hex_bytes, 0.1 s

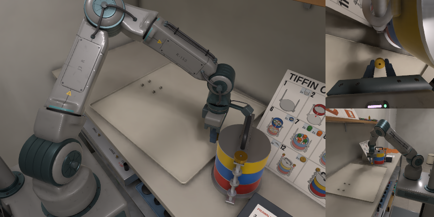R 144 608 573, 0 100 0, -44 0 -90, 28. Base. Camera 668, -3 64 77, 100 5 0

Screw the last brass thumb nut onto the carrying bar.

76B87D7A97F77FC622CBD800800800
